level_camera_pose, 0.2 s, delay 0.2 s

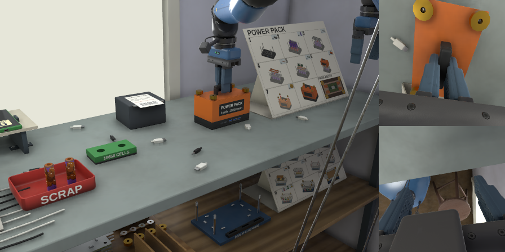R 541 229 1190, 0 100 0, 80 0 60, 94. L 102 310 1132, 0 100 0, -60 0 80, 13. Base. Camera 417, 0 36 93, 100 0 0
R635557547500600500580500560094 L525577533500600500440500580013 B500500500

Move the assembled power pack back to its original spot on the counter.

L526577533500600501440500580053
